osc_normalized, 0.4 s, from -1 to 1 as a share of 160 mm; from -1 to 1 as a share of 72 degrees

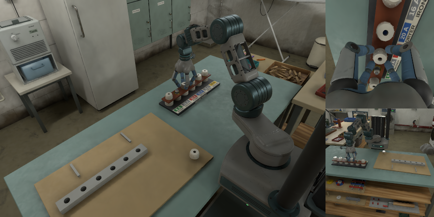R 625 -189 83, 0 0 -100, -81 58 0, 46, tips 0 -32 157, 33 0 157, 0 32 157, -32 0 157. Base. Camera -38 634 771, 56 -53 -64, -72 -69 -4

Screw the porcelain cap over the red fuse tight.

[0.000, 0.000, 0.000, 0.000, 0.000, 0.000, 0.53, 0.000, 0.025, 0.000, -0.026, 0.000, 0.000, 0.000, -0.023, 0.001, 0.029, 0.000, 0.001, 0.000, 0.000, 0.000]
